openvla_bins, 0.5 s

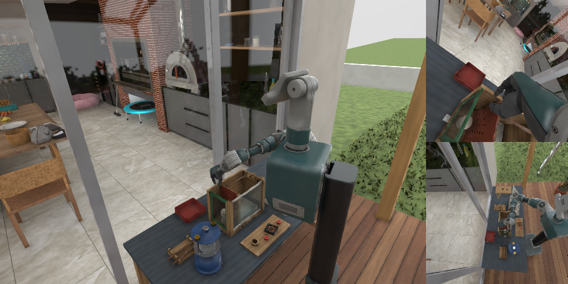R 21 226 1327, 4 87 49, -66 -34 67, 8, tips 15 31 125, 15 63 126, 6 43 71, -10 41 64, -22 39 59. Base. Camera 1803, -5 -90 -43

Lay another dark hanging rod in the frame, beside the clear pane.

62 170 80 112 133 114 21 128 128 128 128 128 128 128 129 131 128 128 129 128 128 128 128 128 128
